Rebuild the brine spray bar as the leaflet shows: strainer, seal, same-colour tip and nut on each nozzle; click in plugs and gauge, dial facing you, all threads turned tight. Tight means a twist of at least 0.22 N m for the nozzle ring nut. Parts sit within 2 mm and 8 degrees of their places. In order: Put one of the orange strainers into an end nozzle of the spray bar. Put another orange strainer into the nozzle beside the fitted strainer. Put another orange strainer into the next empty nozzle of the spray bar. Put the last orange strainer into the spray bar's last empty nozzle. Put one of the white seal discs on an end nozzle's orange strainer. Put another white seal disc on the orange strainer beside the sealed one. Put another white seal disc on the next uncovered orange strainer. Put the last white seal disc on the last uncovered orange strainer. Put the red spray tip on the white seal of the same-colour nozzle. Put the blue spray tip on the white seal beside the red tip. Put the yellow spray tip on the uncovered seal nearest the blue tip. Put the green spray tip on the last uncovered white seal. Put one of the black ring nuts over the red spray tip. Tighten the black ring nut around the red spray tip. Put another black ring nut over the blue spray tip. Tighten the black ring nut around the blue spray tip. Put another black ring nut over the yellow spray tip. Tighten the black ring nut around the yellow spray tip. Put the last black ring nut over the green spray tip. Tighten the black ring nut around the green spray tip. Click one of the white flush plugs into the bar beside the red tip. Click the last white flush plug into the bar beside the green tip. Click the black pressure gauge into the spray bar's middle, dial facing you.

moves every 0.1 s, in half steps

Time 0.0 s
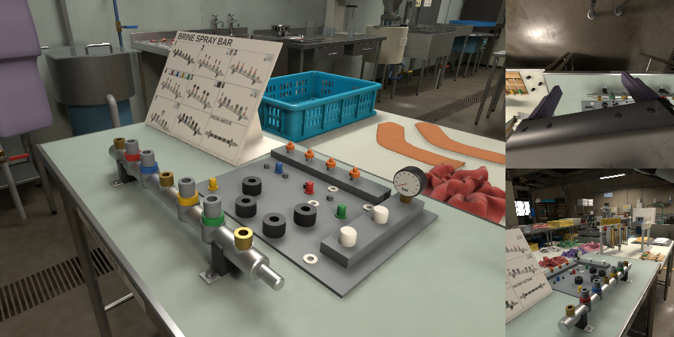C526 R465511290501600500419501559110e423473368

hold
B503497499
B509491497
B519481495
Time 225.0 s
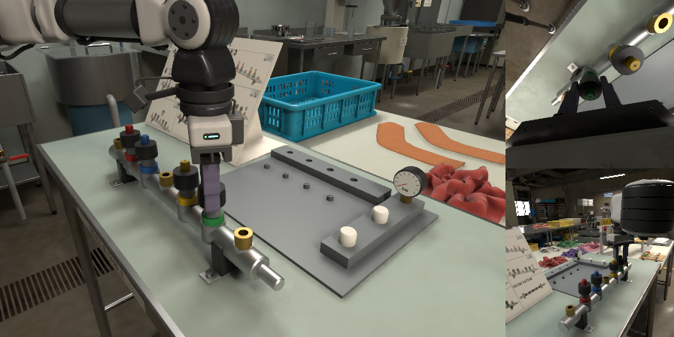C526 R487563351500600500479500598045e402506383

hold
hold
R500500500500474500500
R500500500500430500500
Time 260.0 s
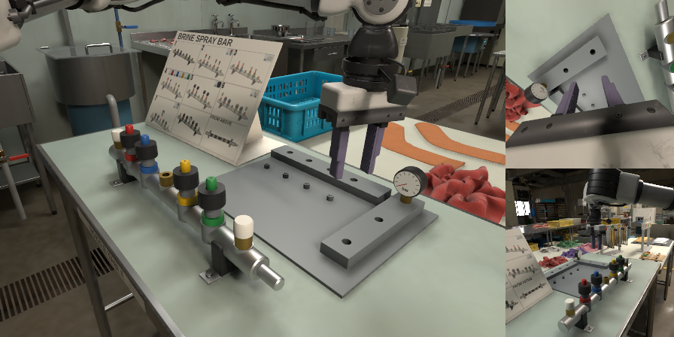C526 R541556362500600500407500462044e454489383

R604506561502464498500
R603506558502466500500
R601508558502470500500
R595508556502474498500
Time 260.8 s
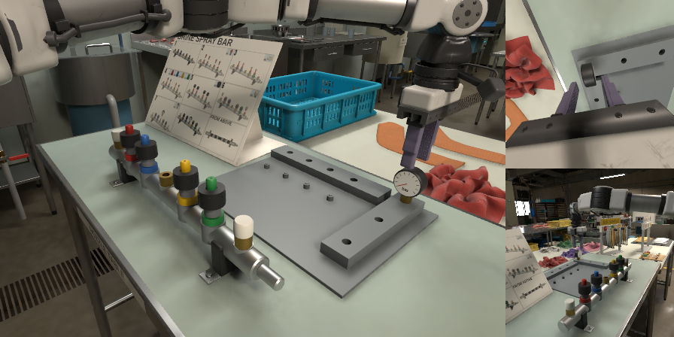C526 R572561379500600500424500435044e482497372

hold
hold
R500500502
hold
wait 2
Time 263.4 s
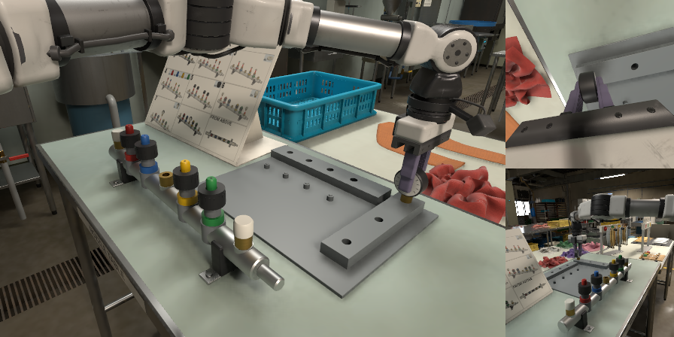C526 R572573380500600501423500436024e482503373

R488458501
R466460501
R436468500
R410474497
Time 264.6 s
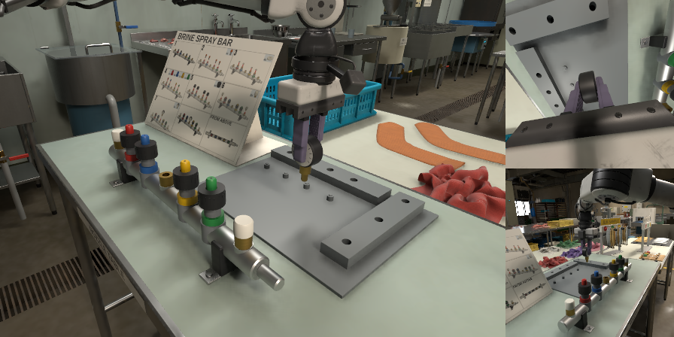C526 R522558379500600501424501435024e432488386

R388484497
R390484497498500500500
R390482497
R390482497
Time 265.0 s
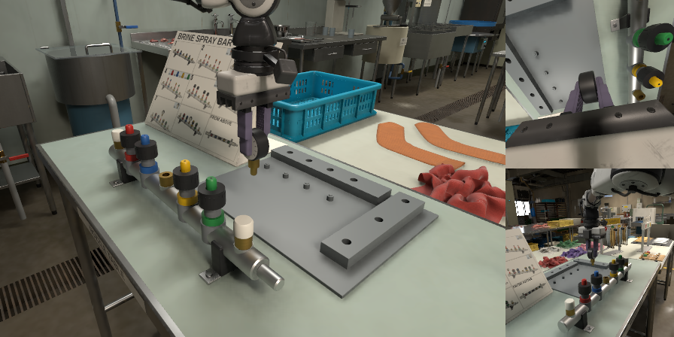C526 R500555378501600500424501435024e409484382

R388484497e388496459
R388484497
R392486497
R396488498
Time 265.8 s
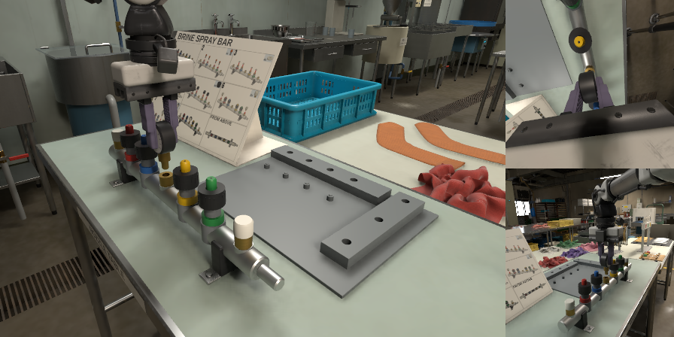C526 R465553377500600500424500435024e375485364

hold
hold
R500498500
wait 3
R502508500500498500500
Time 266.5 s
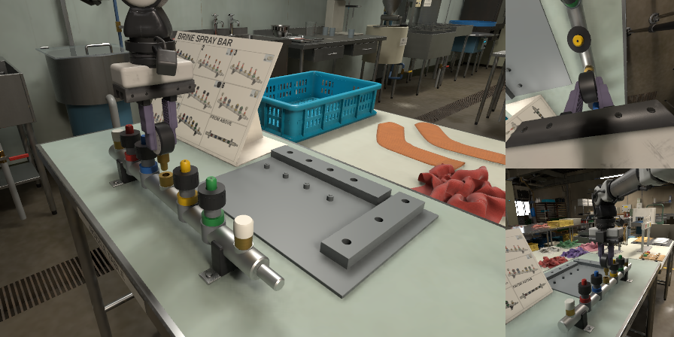C526 R464553377500600500424500435024e375485364

R504516502
R502520502
R500518502
R500514500
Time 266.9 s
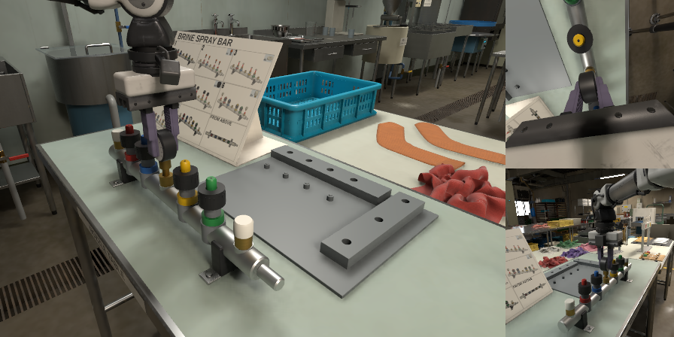C526 R465556378500600500424500435024e376486365

R500514498
R500518500
R500522500
R500522500
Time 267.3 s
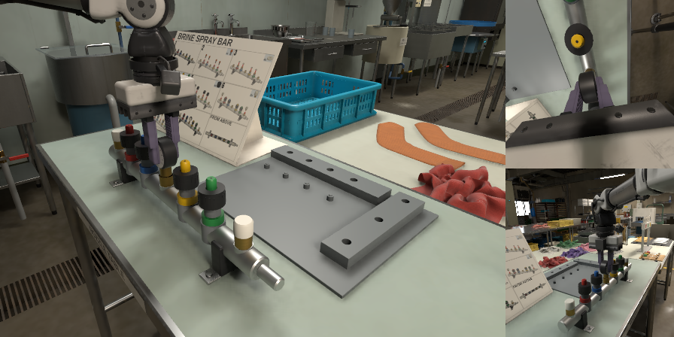C526 R465559378500600500424500435024e376487366

R500524500
R502524502
hold
hold
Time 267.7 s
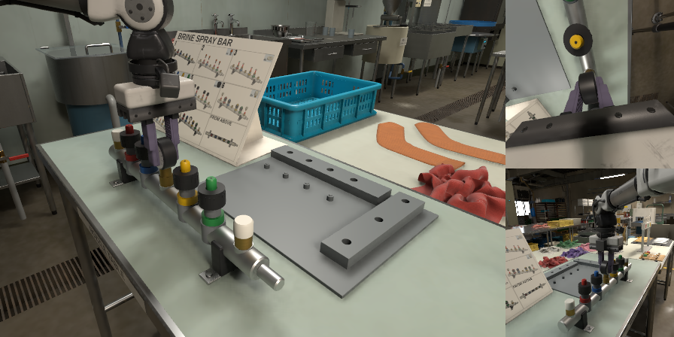C526 R465560378500600501424501435024e376488366

hold
R502506502
R502496502
R502492502
hold
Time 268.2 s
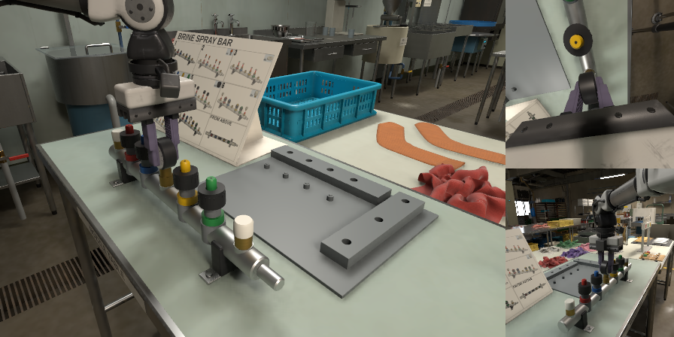C526 R465560378500600501424501435024e376488366

hold
hold
hold
R502492502498500500527
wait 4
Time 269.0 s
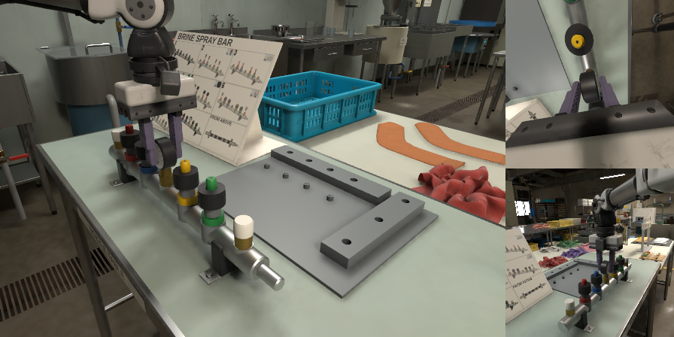C526 R465559378501600500424501435042e376487366

hold
hold
hold
R500490500
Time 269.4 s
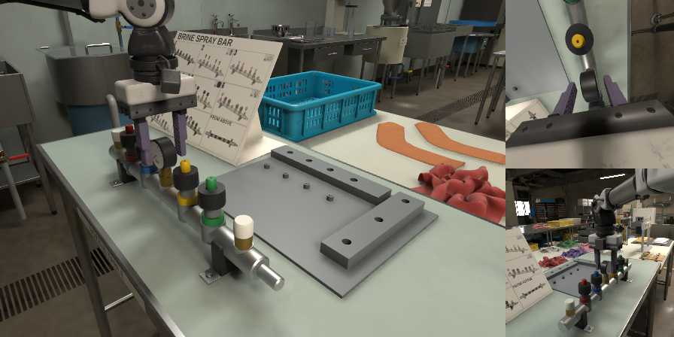C526 R465559378500600500424500435051e376487366

R500472500
R498448500
R498424498
R497412492
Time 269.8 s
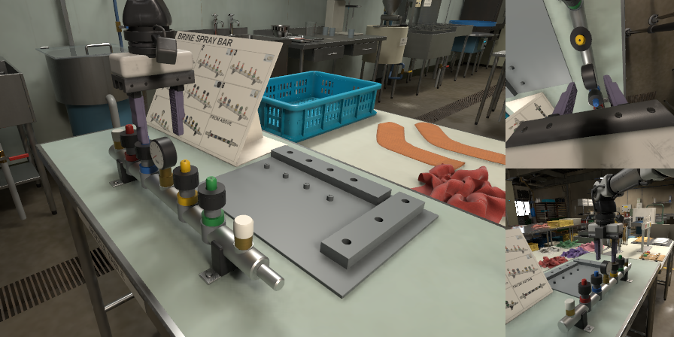C526 R465550378500600500424500435051e375483364

R492412479
R489428473
R489450473
R492474481
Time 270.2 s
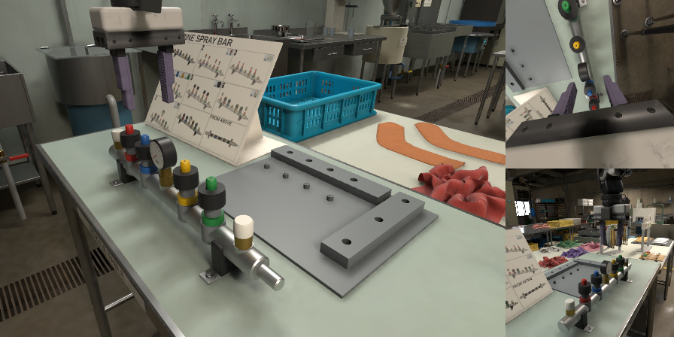C526 R463534372500600500424500435051e373477359

R495490489
hold
hold
hold
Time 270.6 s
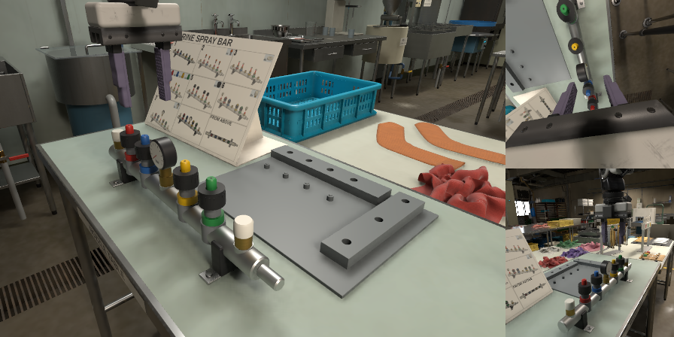C526 R462533372500600500424500435051e372476358

hold
hold
hold
hold
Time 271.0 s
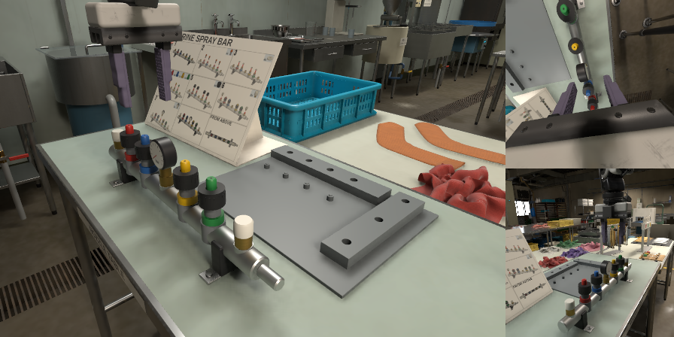C526 R462533372500600500424500435051e373476358

done
